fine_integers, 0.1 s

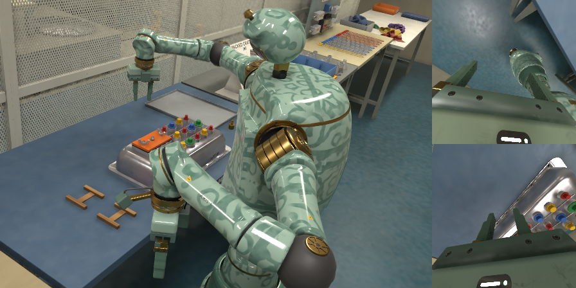R 450 -431 186, -1 0 -100, -95 -32 1, 40. L 294 382 211, 0 0 -100, 0 -100 0, 110. Base. Camera 280 1041 839, -8 -87 -48, -99 1 15
45030,-43084,18604,25491,-18303,-124,3955,29375,38233,21122,-31406,-21,17,11000,0,0,0

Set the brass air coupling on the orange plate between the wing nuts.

46612,-45591,18748,25824,-17728,-12,3955,29384,38248,21114,-31405,-21,28,11000,1,1,0
